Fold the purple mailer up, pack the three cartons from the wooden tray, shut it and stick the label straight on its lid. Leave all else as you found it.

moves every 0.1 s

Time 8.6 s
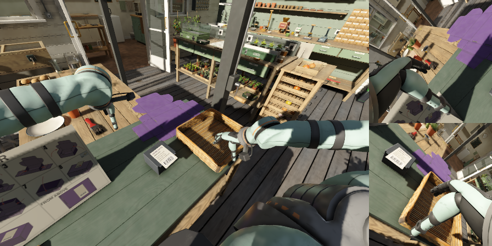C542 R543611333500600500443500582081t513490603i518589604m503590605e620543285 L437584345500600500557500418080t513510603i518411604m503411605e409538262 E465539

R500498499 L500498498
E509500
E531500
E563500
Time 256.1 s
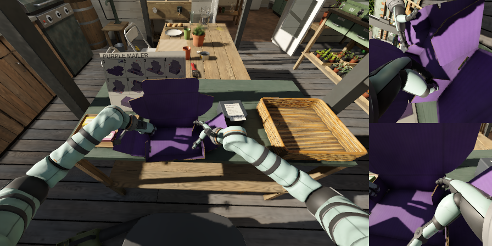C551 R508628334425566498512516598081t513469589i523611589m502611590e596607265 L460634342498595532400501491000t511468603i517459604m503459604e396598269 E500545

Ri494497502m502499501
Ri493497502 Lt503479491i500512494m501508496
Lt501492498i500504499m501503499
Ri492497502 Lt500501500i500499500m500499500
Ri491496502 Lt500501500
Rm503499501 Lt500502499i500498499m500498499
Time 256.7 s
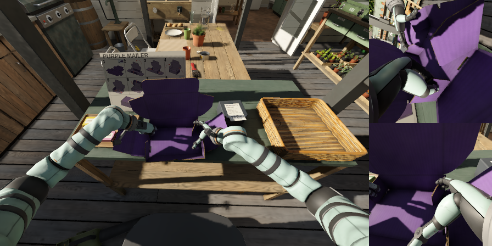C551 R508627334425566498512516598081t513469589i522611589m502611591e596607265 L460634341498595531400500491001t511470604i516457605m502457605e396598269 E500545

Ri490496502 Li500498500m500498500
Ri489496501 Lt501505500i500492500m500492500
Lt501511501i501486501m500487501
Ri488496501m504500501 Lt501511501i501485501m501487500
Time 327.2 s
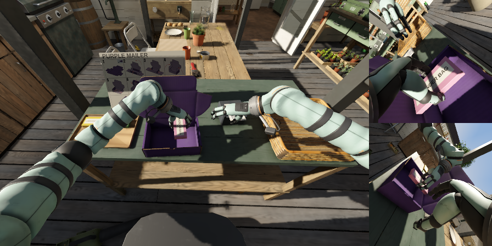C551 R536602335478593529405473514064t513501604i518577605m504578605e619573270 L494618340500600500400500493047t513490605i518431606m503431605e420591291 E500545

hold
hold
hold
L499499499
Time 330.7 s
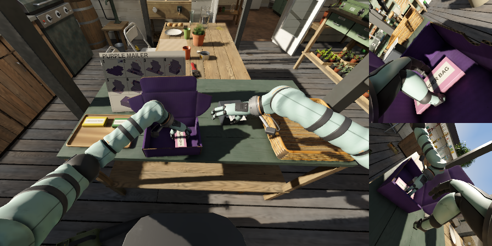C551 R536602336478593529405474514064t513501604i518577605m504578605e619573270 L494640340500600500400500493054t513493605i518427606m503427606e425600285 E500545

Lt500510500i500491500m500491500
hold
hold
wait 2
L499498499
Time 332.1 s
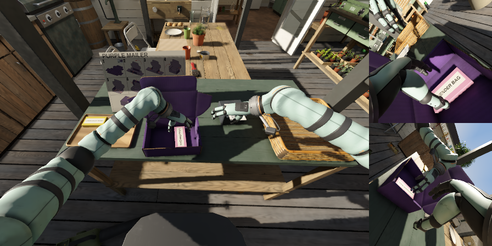C551 R536602336478593529405473514064t513501604i518577605m504578605e619573270 L493623340500600501400500492072t513503605i518419606m503419606e422595289 E500545

L476470496500490500500
L464482494499485500500
L456490493499483499500
L452494492500482500500
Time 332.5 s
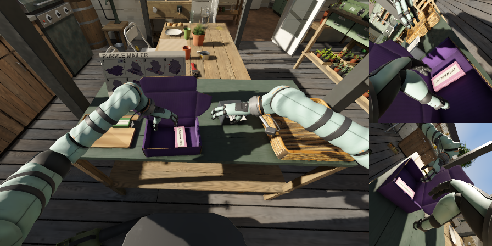C551 R536602336478593529405473514064t513501604i518577605m504578605e619573270 L477616338500600500405500469072t513503605i518419606m503419606e408592284 E500545

L451495492500481500500e464501474
L452496492500481500500e467500472
L452496493500481500500e469497472
L453495493499481500500e471494472
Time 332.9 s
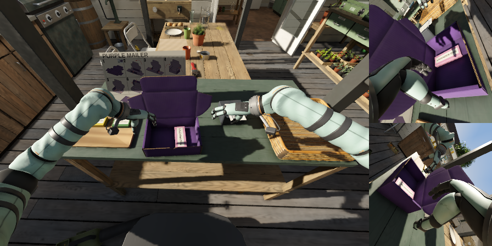C551 R536601336478593529405473514064t513501604i518577605m504578605e619573270 L456614335501600501418501443072t513503605i518419606m503419606e392592271 E500545

L453496493499481500500e474493472
L454497496500481501500e477492473
L454498500500481501500e481493476
L455500505500481500500e486494480
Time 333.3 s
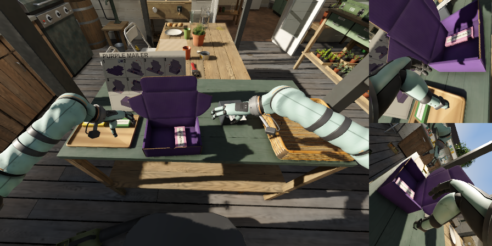C551 R536602336478593529405474514064t513501604i518577605m504578605e619573271 L436614334501600500438501422072t513503605i518419606m503419606e382588259 E500545

L453503510500482500500e490495485
L453505516500482501500e494497491
L454507522500483501500e500500499
L455508527500483501500
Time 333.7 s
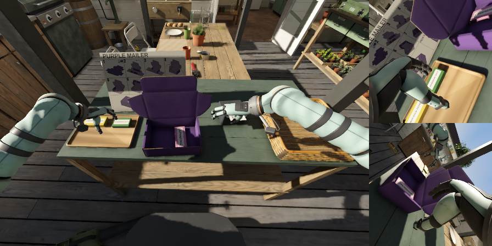C551 R536602336478593529405474514064t513501604i518577605m504578605e619573271 L415617343501600500461500408072t513503605i518419606m503419606e379587254 E500545

L457510530500483501500
L458511531501484501500
L459511531501484501500
L459510531501484501500
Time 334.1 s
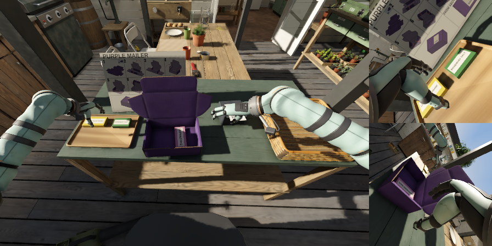C551 R536602336478593529405474514064t513501604i518577605m504578605e619573271 L398622354501600500482500402072t513503605i518419606m503419606e381587260 E500545

L459510531501483501500
L469508524500487501500
L486504511500494501500
hold
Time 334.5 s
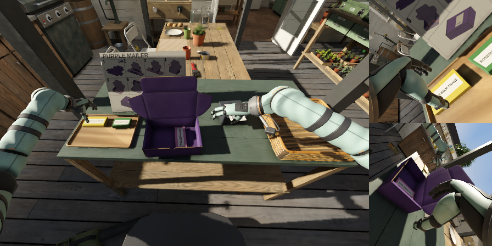C551 R536602336479593529405474514064t513501604i518577605m504578605e620573270 L385626364501600499500499400072t513503605i518419606m503419606e386586268 E500545

hold
hold
hold
L501498500
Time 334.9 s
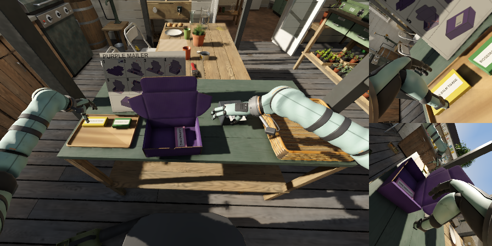C551 R536602336478593529405474514064t513501604i518577605m504578605e620573271 L385626364500600500500500400072t513503605i518419606m503419606e386586268 E500545

L502498501
hold
hold
hold
L497511496501499500500t499496500i500504500m500504500
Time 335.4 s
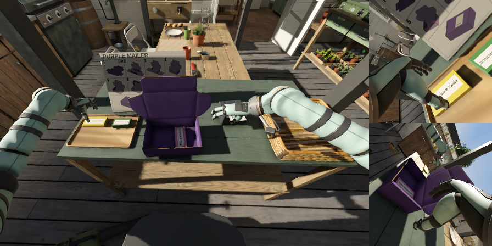C551 R536602336478593529405474514064t513501604i518577605m504578605e619573270 L386626365500600500500500400072t513503605i518419606m503419606e386586268 E500545

L494522495501498500500
L495522496t500498500i500501500m500499500
L497519497t500496500i500501500m500501499
L499515498t500499500m500501500
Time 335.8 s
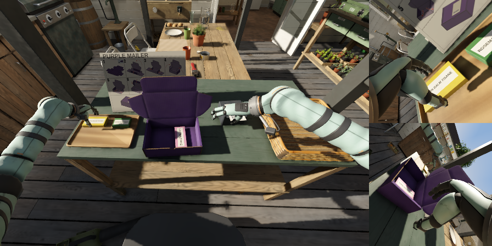C551 R536602336479593529405474514064t513501604i518577605m504578605e620573270 L384635363500600500502500400066t513499605i518421606m503420605e387590267 E500545

L500512499t500497500
L500506499t500501500
Lt500497500m500501500
Lt500501500
L501498499
hold
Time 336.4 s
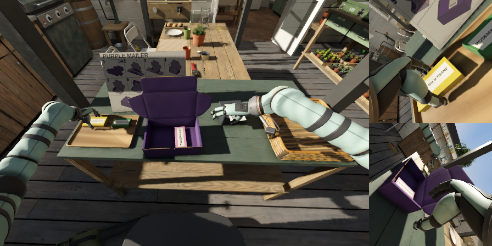C551 R536602336478593529405474514064t513501604i518577605m504578605e619573270 L383639363500600501502501400063t513498605i518423606m503423605e388591267 E500545

hold
L500498498
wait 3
Lt500496500i500504500m500505500
hold
